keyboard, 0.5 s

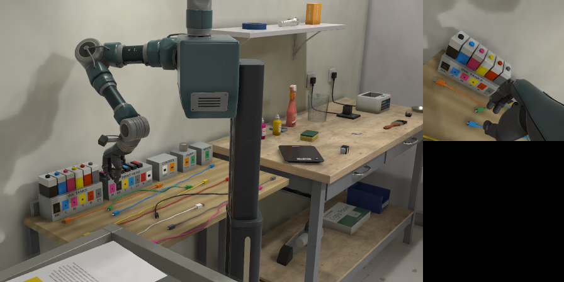R -316 601 1543, -3 100 2, -67 -3 74, 19, tips 15 29 124, 24 64 125, 6 64 125, -10 40 66, -21 39 60. Base. Camera 746, 1 29 96, 100 -2 0

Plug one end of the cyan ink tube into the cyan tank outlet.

> d4 f39 w15 k1 q1 j2
